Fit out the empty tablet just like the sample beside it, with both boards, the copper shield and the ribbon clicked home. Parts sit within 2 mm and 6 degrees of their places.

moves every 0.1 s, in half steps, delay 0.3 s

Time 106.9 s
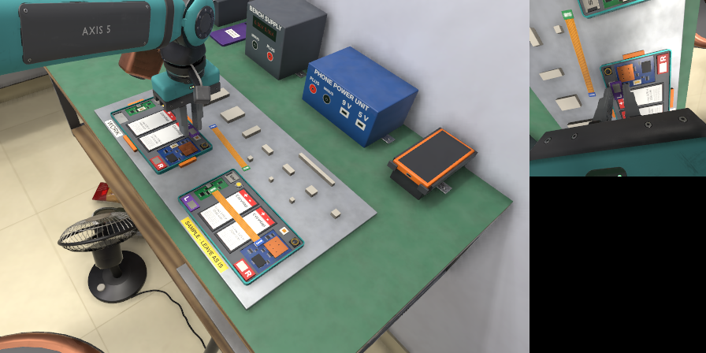C549 R466634393500600499422500438019

R382502540
R397504534
R421510527
R445512518
R470510509
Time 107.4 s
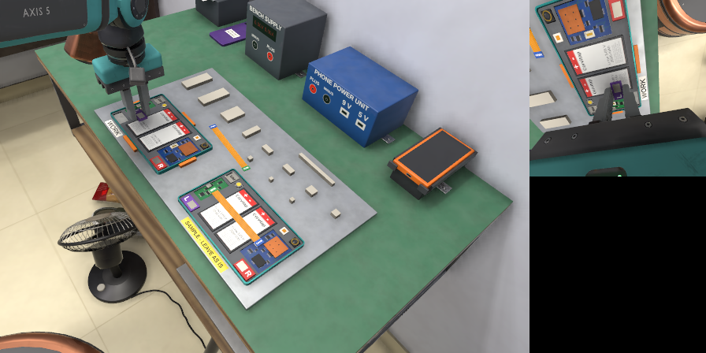C549 R441635401501600500422500438019

R486506502
hold
hold
hold
hold
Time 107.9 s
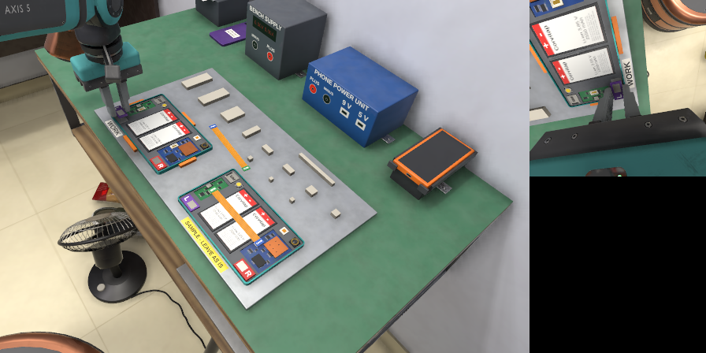C549 R436637403500600500422500438019

hold
hold
hold
R498504499
R498510499
R498514499
R500512497
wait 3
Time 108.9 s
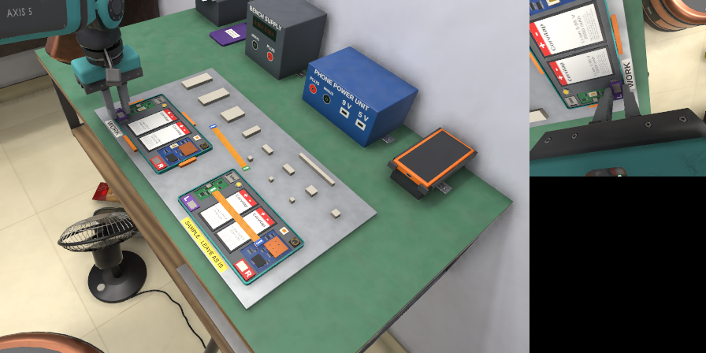C549 R436639403500600500422500438019

R498498499500500500505
hold
hold
hold
hold
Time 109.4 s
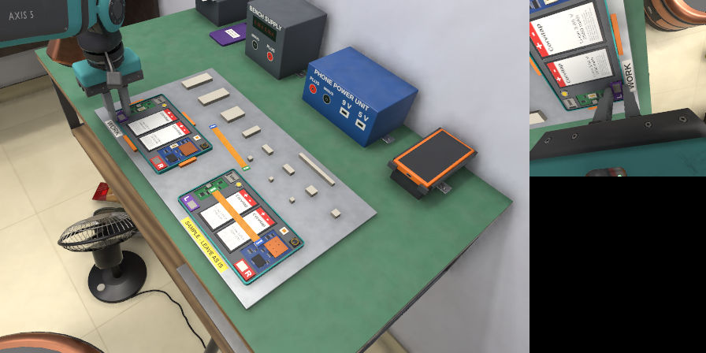C549 R436640403500600500422500438024

hold
R500488497
R501480496
R509472495
R520472491501500498497
R542476485501502498500
R563480479500504500500
R585488473500504500500
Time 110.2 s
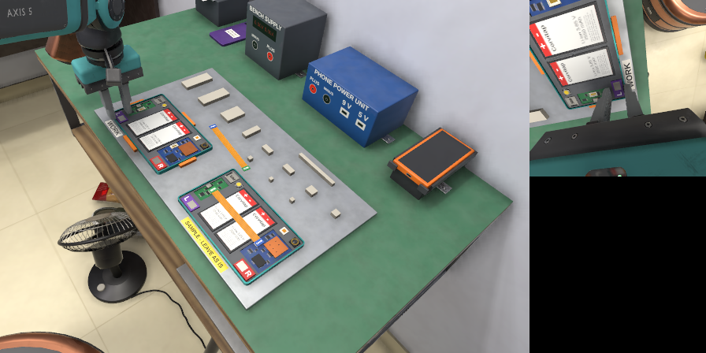C549 R437636403500600500422500438020

R600494469500506500500
R608498468500506500500
R614496466500506500500
R615496466501506498500
R615496465500506497500
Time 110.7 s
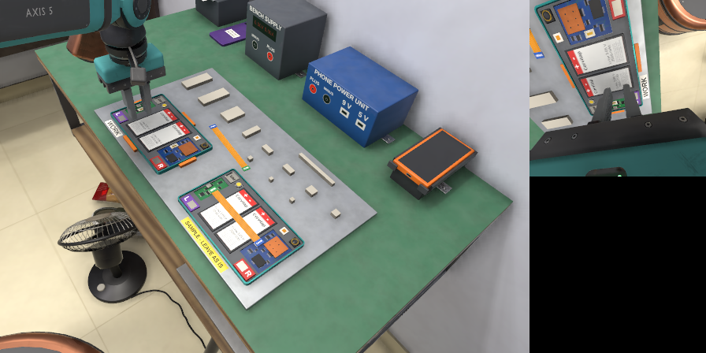C549 R452634399500600500420500440021

R615496465500506497500
R612498467498506499500
R602502469500506500500
R590506472
R568508478501504498500
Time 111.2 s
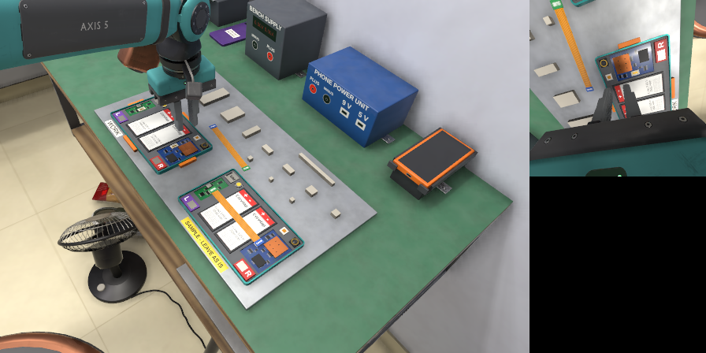C549 R476634392500600500417500443021

R547512483
R525510490
R510508495
hold
hold
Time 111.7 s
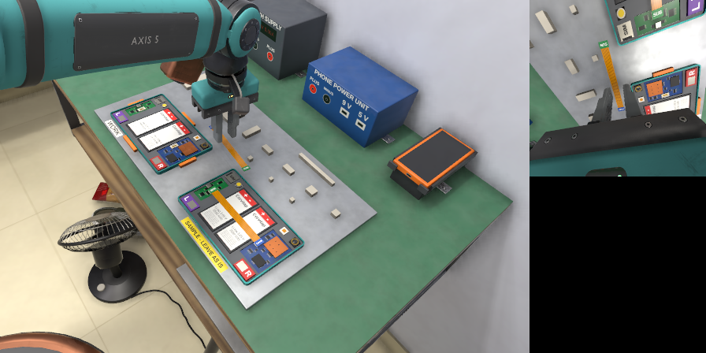C549 R493636387500600500416500446021

hold
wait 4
R498504496
R498510496
R498518496
R499518497
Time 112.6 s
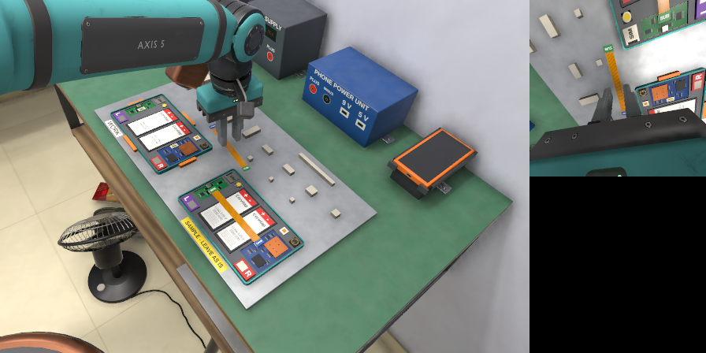C549 R493638387500600500416500446021

R498516499
R499510497
hold
R499500497
hold
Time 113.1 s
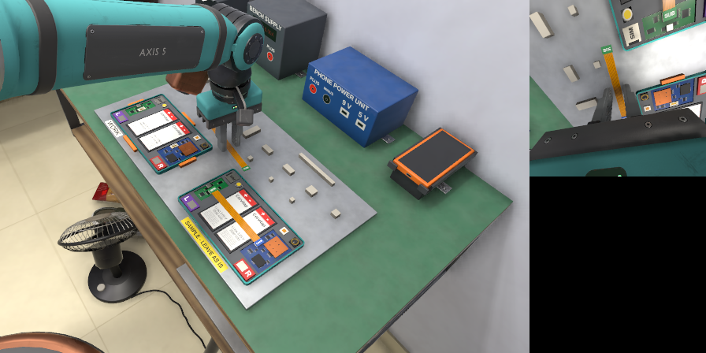C549 R493641387500600500416500446021

R498498499500500500490
hold
hold
hold
hold
hold
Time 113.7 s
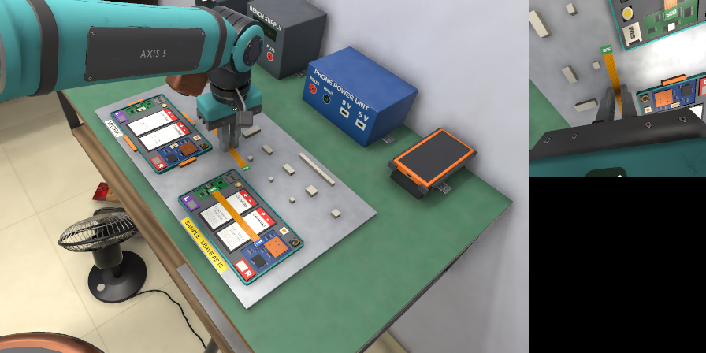C549 R493642387500600500416500446013

R499484497
R499470497500502500500
R496462500500510500500
R490464501500520500500
R482472503500538500500
R475476504500558500500
R467484508500578500500
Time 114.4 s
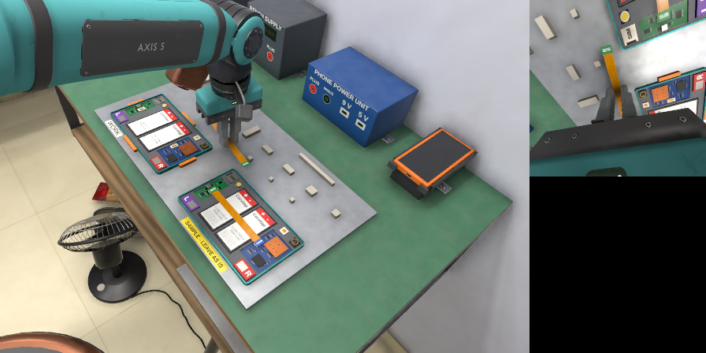C549 R492637387500600500413500450013

R460490510500590500500
R456496511500598500500
R454498510500602500500
R454498511500604500500
R453496510502604500500
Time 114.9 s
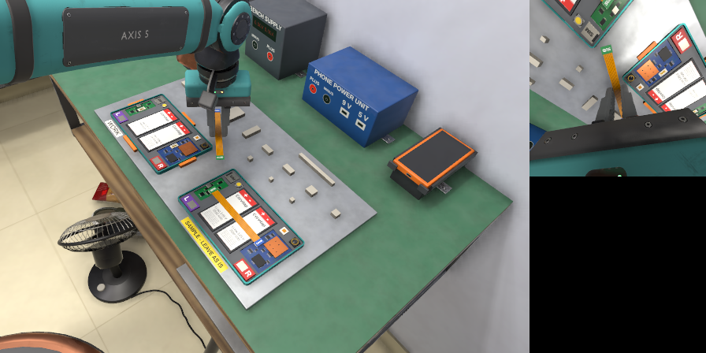C549 R485634389500600500400500509013

R453496512502606499500
R454496510502606499500
R454498511500606500500
R455498511500606500500
R455498511500606500500
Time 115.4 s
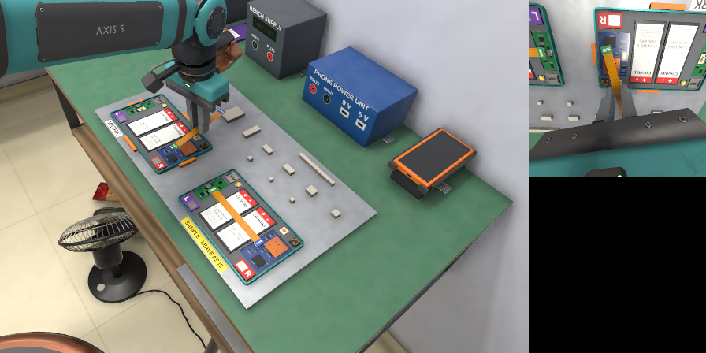C549 R475634392500600501435500576013

R454498510500606500500
R454498510500604500500
R454496510500604500500
R454496511500604500500
R455496510500602500500
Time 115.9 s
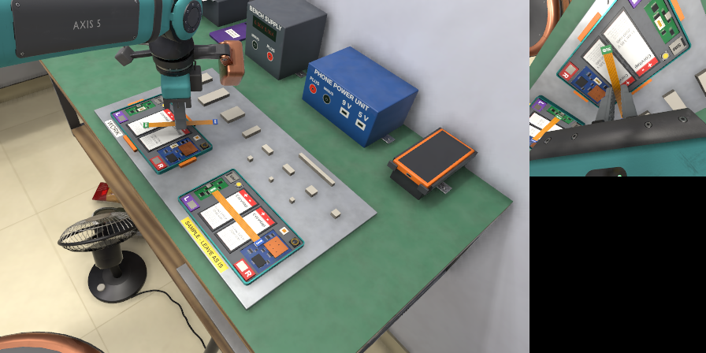C549 R467634395500600500499500600013

R459500510500594500500
R464504508500582500500
R473510506501562502500
R481514503501542502500
R489512500499524501500
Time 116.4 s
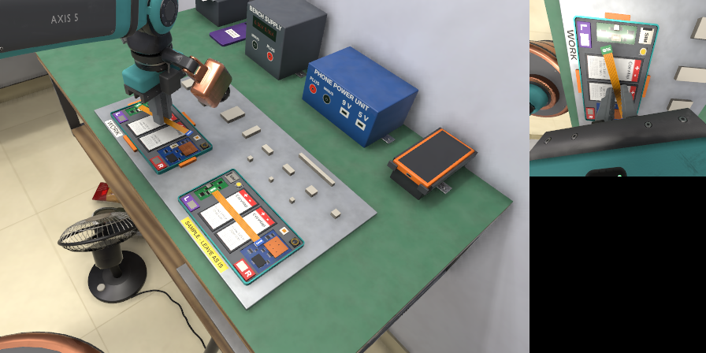C549 R457635397501600500568499573013

R494508498499510502500
hold
hold
R500498497501500498500
hold
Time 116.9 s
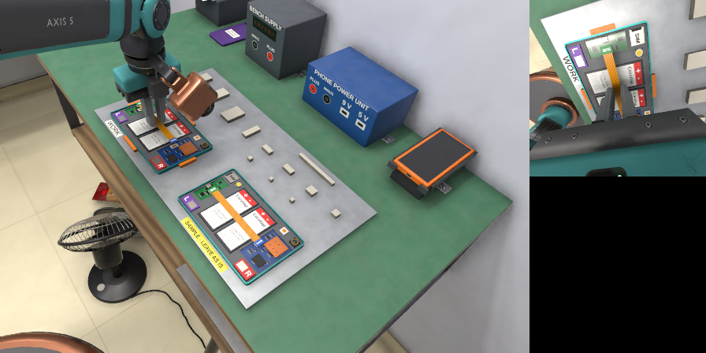C549 R456637398500600500578500563013

hold
R498496499
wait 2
R498504499497500500500
R498510499496500499500
R500514500
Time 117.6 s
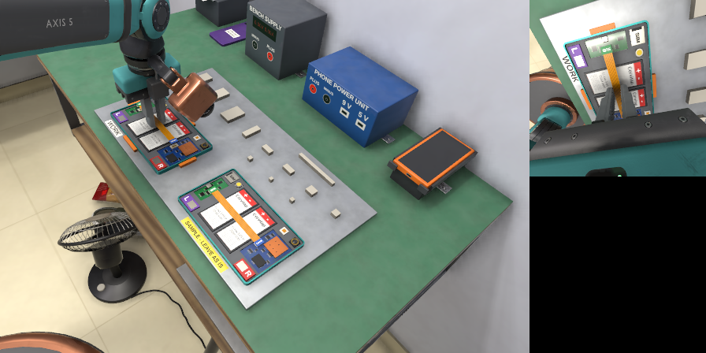C549 R455637398500600500578500562013

R500512497
hold
hold
hold
R498498499500500500506
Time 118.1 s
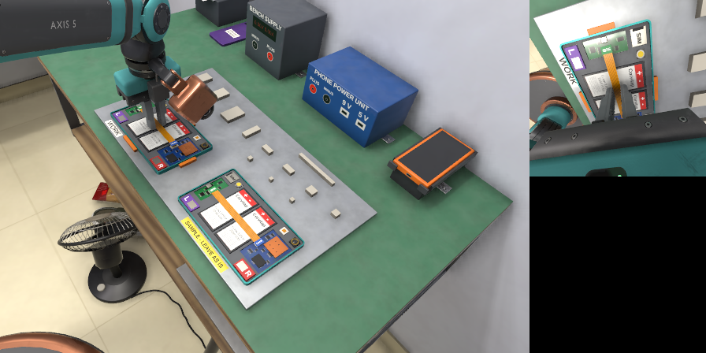C549 R455640398501600498578501562013

hold
hold
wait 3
R500490497503500500500
R500482497504500501500
R500482497
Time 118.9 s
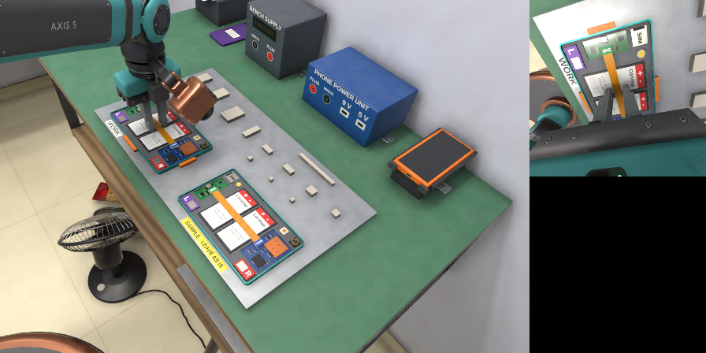C549 R455640398501600498578501562019

hold
hold
R498496499500500500488
hold
hold
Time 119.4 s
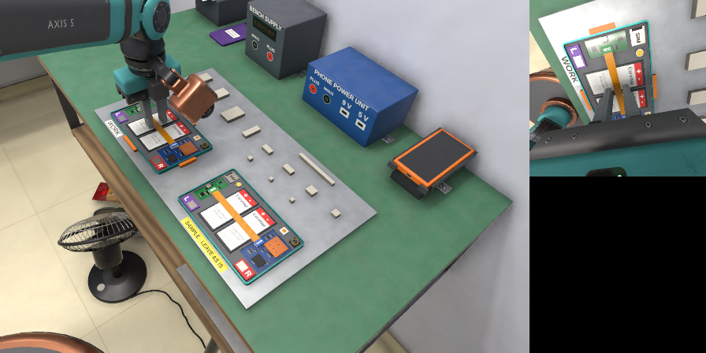C549 R456638398500600500578500562015

R500498497
hold
R500504497
R500512497
R498516499
R498518499
R498516499
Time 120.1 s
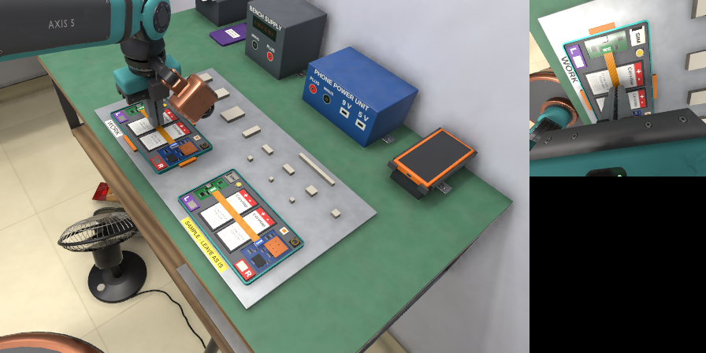C549 R456639398500600500578500562003

R498518499
R498520499
R498522499
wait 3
R498510499
R500494497
R500466497
R500436497500500500540
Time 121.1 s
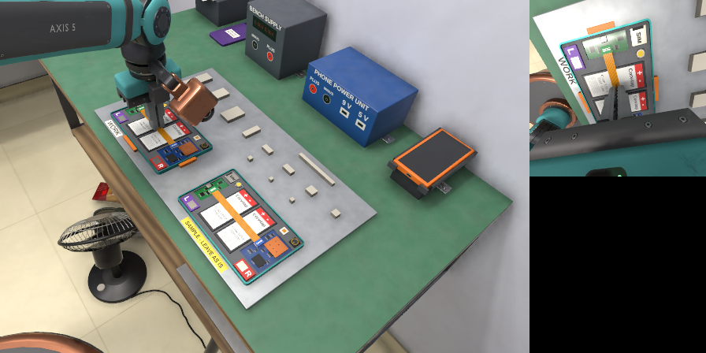C549 R456640398500600500578500562003

R499408494503500500540
R502398491503500500540
R503396490500500500540
R505398491500500500540
R505400491500500500540
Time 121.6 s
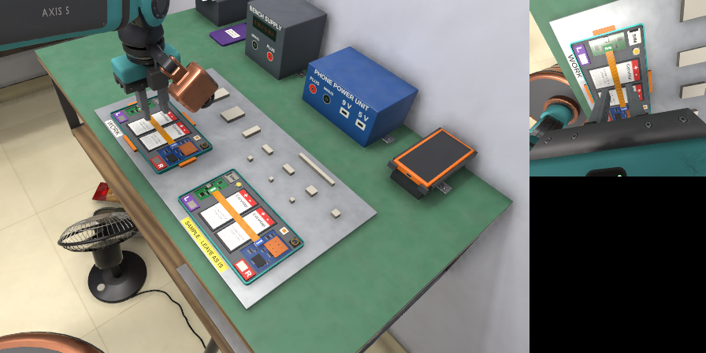C549 R456626397500600501578500562057

R506406489500500500523
R506422489
R505444491
R502466494
hold
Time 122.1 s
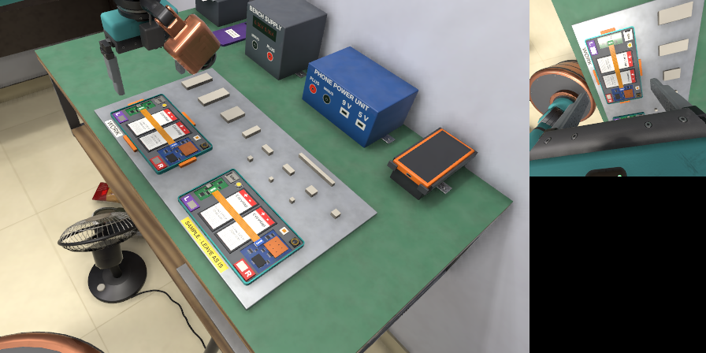C549 R457607396500600500578500562110

hold
hold
hold
hold
hold
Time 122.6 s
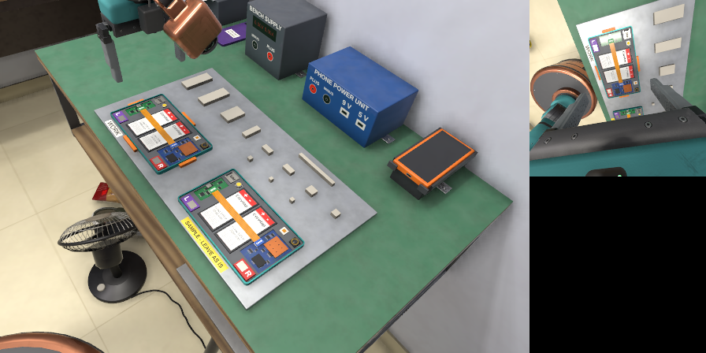C549 R458604395500600500578500562110

hold
hold
hold
hold
hold
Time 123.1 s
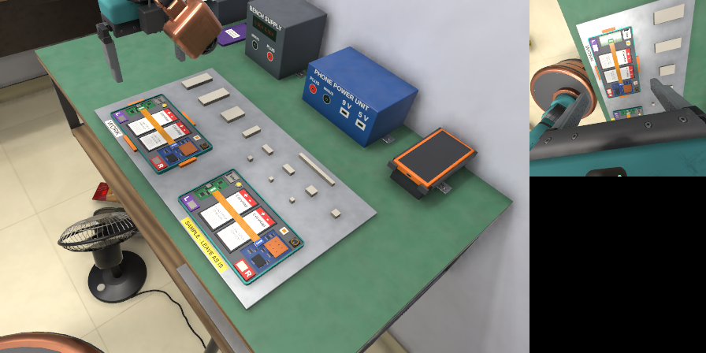C549 R458604395500600500578500562110

hold
hold
hold
hold
hold
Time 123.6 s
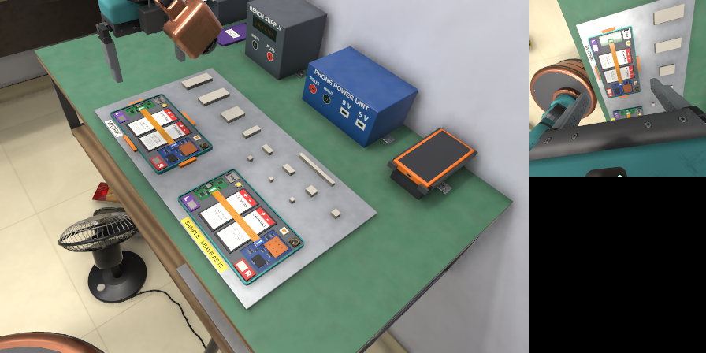C549 R458604395500600500578500562110

done
